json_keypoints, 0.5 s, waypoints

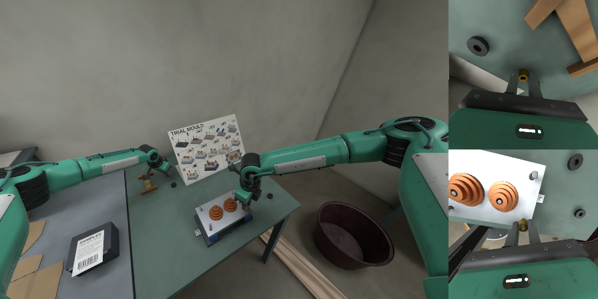R 496 -93 101, -1 -1 -100, 77 -63 0, 20. L 757 319 19, 31 -13 -94, 41 91 1, 20. Base. Camera 144 0 640, 81 -1 -59, -1 -100 0
{"right": {"points": [497.4, -92.2, 221.4, 481.0, -80.6, 101.5, 511.8, -105.8, 101.4]}, "left": {"points": [720.7, 334.5, 132.5, 765.7, 336.8, 19.5, 749.1, 300.3, 19.2]}, "base": [0.0, 0.0, 0.000]}

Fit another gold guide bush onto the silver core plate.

{"right": {"points": [497.3, -92.1, 209.0, 488.6, -86.8, 89.0, 504.1, -99.5, 89.0]}, "left": {"points": [720.5, 334.3, 132.2, 761.5, 327.7, 19.2, 753.1, 309.1, 19.1]}}
